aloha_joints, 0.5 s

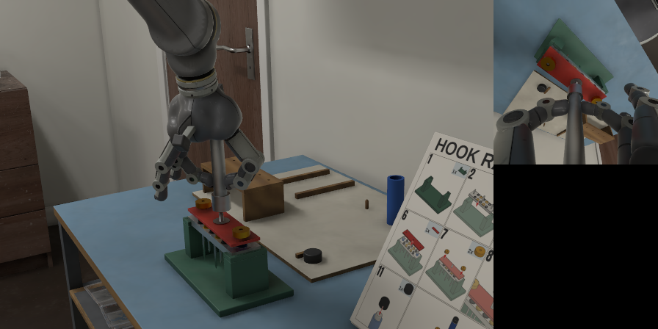R joints 61 24 31 124 -3 35 -172, 485 -198 165, 23 16 -96, -58 81 0, 16, tips 0 -22 157, 30 95 176, 0 17 159, -30 98 176. Torso joints 773. Base. Camera -24 -1138 540, 49 82 -31, 85 -53 -5
[1.068, 0.412, 0.541, 2.156, -0.050, 0.609, -3.011, 0.10, 0.000, -0.022, 0.157, 0.030, 0.095, 0.176, 0.000, 0.017, 0.159, -0.030, 0.098, 0.176, 0.773, 0.000, 0.000, 0.000]

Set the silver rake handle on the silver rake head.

[1.092, 0.441, 0.579, 2.151, -0.128, 0.605, -2.934, 0.01, 0.000, -0.014, 0.153, 0.030, 0.094, 0.176, 0.000, 0.002, 0.151, -0.030, 0.098, 0.176, 0.773, 0.000, 0.000, -0.001]
